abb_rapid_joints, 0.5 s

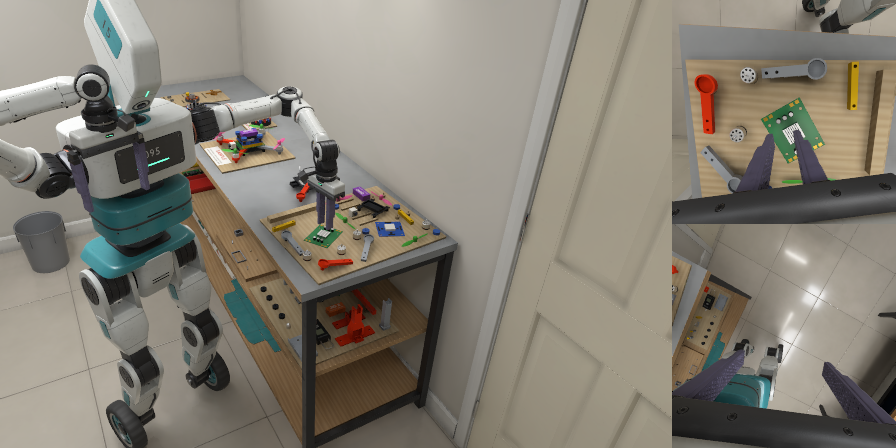R joints 155 43 -113 106 -40 102 -121, 318 -196 403, 0 0 -100, 0 -100 0, 128. L joints 109 78 -118 105 -89 80 -72, 405 426 77, 0 0 -100, -99 14 0, 32. Torso joints 395. Base. Camera 1372 -680 1020, -54 65 -54, 75 66 3
T_ROB_R: MoveAbsJ [155.4,42.8,-112.8,106.1,-39.5,101.8,-121.0], vmax, fine, tool0;
T_ROB_R: g_MoveTo 128.0;
T_ROB_L: MoveAbsJ [109.1,77.6,-118.2,105.3,-88.7,79.8,-71.6], vmax, fine, tool0;
T_ROB_L: g_MoveTo 31.7;
Set_torso [395.3];
Set_base [0.0,0.0,0.0];

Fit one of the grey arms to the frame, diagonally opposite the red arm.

T_ROB_R: MoveAbsJ [155.4,42.4,-112.7,106.1,-39.4,101.7,-120.8], vmax, fine, tool0;
T_ROB_L: MoveAbsJ [109.1,78.2,-118.1,105.6,-88.9,79.8,-71.8], vmax, fine, tool0;
Set_base [-10.1,1.3,-6.9];
